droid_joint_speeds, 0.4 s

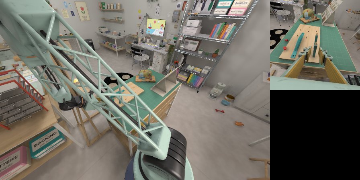R joints -19 44 127 116 -55 -11, 596 -64 131, -1 -78 -62, -100 1 0, 36. Torso joints 164. Camera 41 152 770, 53 -52 -67, -70 -72 0

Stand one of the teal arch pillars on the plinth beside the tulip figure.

[0.01, 0.02, 0.00, -0.03, 0.01, 0.03, 0.80, 0.000]
